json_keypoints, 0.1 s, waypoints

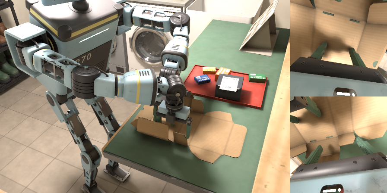R 613 -52 898, -1 -1 -100, 98 22 -1, 110. L 508 25 843, 6 -28 -96, -97 -23 0, 73. Base. Camera 1069 -723 1662, -54 60 -59, 77 63 -5
{"right": {"points": [614.0, -50.9, 1017.8, 549.7, -66.6, 898.5, 676.3, -37.9, 897.1]}, "left": {"points": [500.6, 57.8, 958.0, 462.7, 14.0, 843.0, 553.6, 35.5, 842.8]}, "base": [0.0, 0.0, 0.000]}

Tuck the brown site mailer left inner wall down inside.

{"right": {"points": [606.6, -53.3, 1012.2, 543.0, -68.9, 892.5, 669.6, -40.2, 891.8]}, "left": {"points": [501.3, 57.9, 945.4, 461.3, 14.6, 830.9, 552.5, 35.5, 829.3]}, "base": [0.1, 0.0, 0.000]}
